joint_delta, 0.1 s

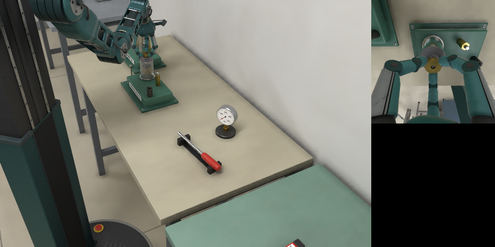R joints -88 39 72 9 -72 167, 85 569 172, 0 0 -100, 19 -98 0, 26, tips 0 -21 152, 18 10 151, -19 11 151. Torso joints 811. Base. Camera 607 -807 896, -19 77 -60, 97 24 0

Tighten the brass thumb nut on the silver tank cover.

R500500503495498507499t500499500i501500500m499500500 B500500500
